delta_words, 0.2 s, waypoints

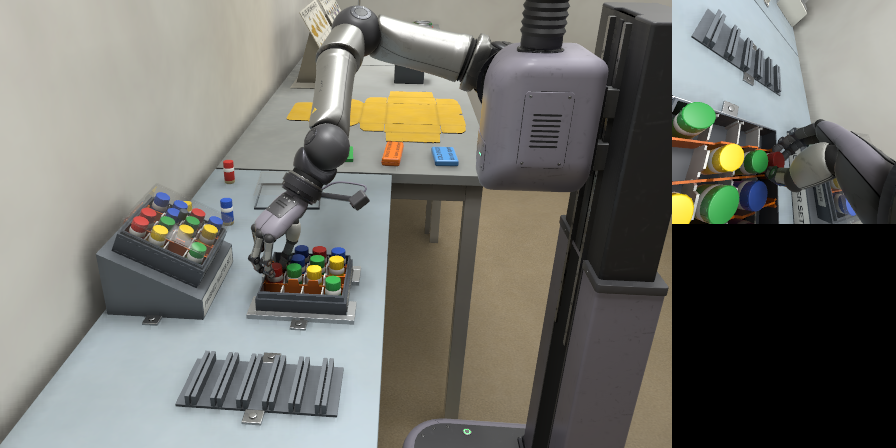R -95 477 840, -11 99 9, -72 -1 -69, 16, tips 12 25 105, 20 54 105, 5 54 106, -9 36 47. Base. Camera 533, 0 43 90, 100 0 0

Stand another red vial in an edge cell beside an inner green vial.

R down 1 open 2t500499500i500502500m500502500r500500501
